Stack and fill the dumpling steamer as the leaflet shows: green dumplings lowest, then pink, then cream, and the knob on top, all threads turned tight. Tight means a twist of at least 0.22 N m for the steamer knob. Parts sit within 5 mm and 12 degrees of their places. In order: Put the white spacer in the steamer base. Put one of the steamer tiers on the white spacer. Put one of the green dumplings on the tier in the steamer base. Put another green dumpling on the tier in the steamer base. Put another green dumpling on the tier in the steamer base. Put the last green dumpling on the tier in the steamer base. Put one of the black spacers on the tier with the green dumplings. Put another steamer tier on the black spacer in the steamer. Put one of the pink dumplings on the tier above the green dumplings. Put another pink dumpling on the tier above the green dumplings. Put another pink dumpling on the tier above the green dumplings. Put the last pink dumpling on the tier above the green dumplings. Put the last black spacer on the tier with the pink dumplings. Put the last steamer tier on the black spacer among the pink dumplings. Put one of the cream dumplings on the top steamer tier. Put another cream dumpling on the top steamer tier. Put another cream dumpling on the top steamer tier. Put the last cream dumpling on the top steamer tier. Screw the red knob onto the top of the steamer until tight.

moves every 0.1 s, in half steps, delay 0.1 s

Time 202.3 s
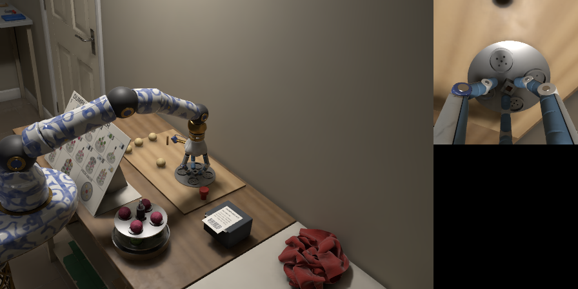C532 R497736583500600500577500564034t500475647i522512647m479513647e439642535

R500510500
R500510500
R500500500
hold
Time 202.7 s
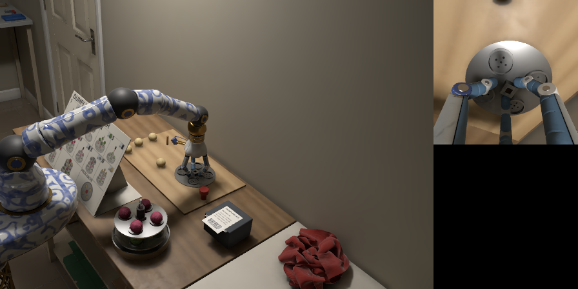C532 R497737583500600500577500564034t500475647i521512647m479512647e439643535

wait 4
Ri499500500m501500500
Rt500505500i495497500m504497500
hold
Rt500505500i495497500m504497500
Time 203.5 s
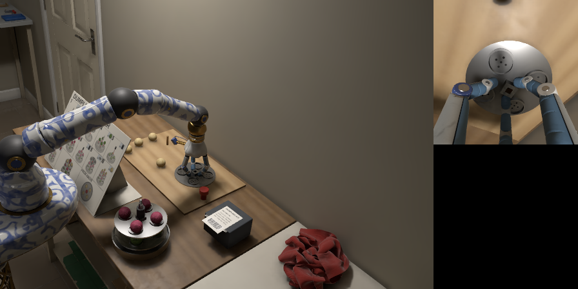C532 R497737583500600500577500564030t500477647i520511647m480512647e439643535

Rt500505500i499500500m501500500
Rt500505500i500500499
Rt500505500
Rt500505500
